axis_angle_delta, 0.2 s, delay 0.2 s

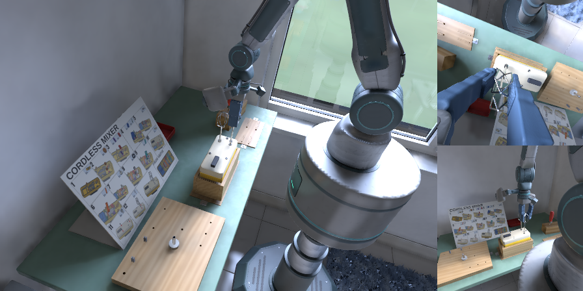R 407 -88 1027, -1 1 -100, 7 100 1, 27. Base. Camera 351 767 1661, 8 -75 -66, -97 -20 10

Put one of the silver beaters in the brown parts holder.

position: 0.1 -0.1 2.1; rotation: -0.07 -0.06 -1.00 5.0; gripper: 0.0
